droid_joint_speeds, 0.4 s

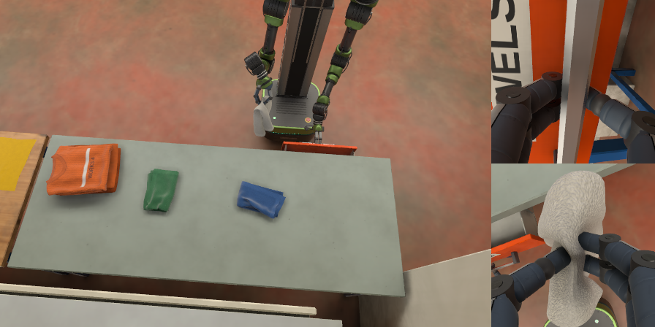R joints 19 9 138 53 -106 109, 520 -258 1001, 54 -1 -84, -23 -96 -14, 5, tips 0 -10 142, 12 12 146, -12 12 146. L joints -20 -5 81 -21 -40 32, 599 112 675, 98 1 -18, -18 0 -98, 0, tips 0 9 142, 12 2 143, -12 1 143. Torso joints 538. Base. Camera 1602 -307 2599, -40 -1 -91, -6 100 2

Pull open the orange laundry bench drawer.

[0.00, 0.00, 0.00, 0.00, 0.00, 0.00, 1.00, 0.000, 0.000, 0.000, 0.000, 0.000, 0.000, 0.000, 0.000, 0.000, -0.03, -0.06, 0.06, -0.03, -0.01, 0.05, 1.00, 0.000, 0.000, 0.000, 0.000, 0.000, 0.000, 0.000, 0.000, 0.000, 0.000, 0.000, 0.000, 0.000]
